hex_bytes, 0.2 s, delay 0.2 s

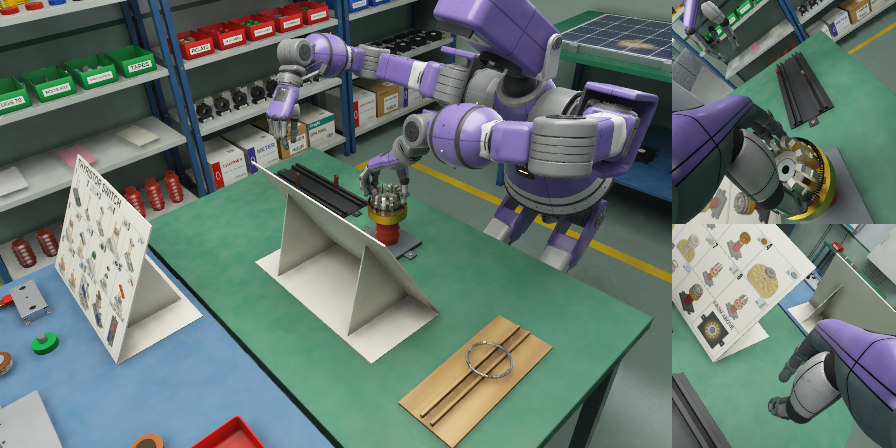R -162 592 1214, 0 100 0, -42 0 -91, 11, tips 15 29 124, 15 66 126, 7 44 74, -10 40 66. L 77 652 1027, -1 100 -1, 74 0 -67, 70, tips 14 -5 125, 21 -91 126, 4 -90 125, -13 -92 122. Base. Camera 794, -4 58 81, 100 7 0

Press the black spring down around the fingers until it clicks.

800800800800800800E408008008008008008008008008008008008008017FA7F98008008002A68007E5800800800800800800800800800800800800800
